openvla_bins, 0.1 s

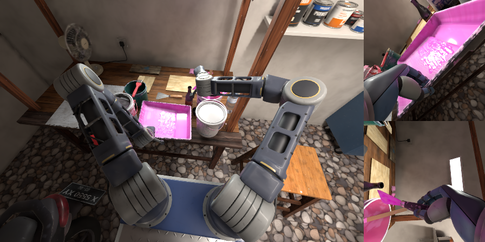R 109 -240 813, 39 -4 92, -45 -88 15, 10, tips 13 26 104, 18 48 105, 2 48 105, -10 45 102. L -176 97 902, -7 57 82, -2 82 -58, 4, tips 13 -29 104, 17 -45 105, 4 -46 105, -10 -45 102. Camera 863, 0 -58 -81

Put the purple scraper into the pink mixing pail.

135 119 131 119 136 133 0 128 128 128 128 128 128 128 128 128 128 128 128 128 128 128 128 128 128 0 128 128 128 128 128 128 128 128 128 128 128 128
